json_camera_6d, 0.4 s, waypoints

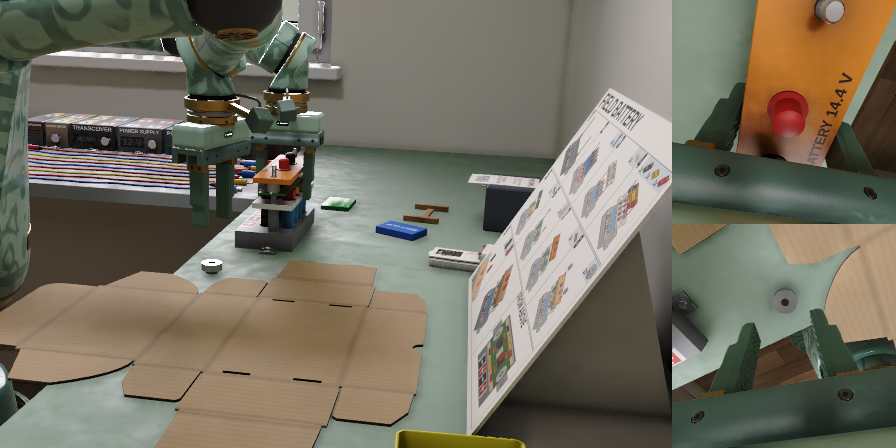R -162 -14 1057, -4 96 27, -43 23 -88, 44. L -79 -52 1247, -4 97 25, -99 -7 15, 59. Base. Camera 352, 3 -96 -26
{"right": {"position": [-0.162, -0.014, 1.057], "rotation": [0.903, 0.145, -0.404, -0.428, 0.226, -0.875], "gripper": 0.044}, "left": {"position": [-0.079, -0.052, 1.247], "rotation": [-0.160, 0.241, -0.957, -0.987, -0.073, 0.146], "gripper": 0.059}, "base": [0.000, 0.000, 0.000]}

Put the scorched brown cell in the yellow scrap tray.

{"right": {"position": [-0.162, -0.025, 1.054], "rotation": [0.744, 0.204, -0.636, -0.667, 0.174, -0.724], "gripper": 0.016}, "left": {"position": [-0.078, -0.085, 1.238], "rotation": [-0.159, 0.241, -0.958, -0.987, -0.074, 0.145], "gripper": 0.049}, "base": [0.000, 0.000, 0.000]}
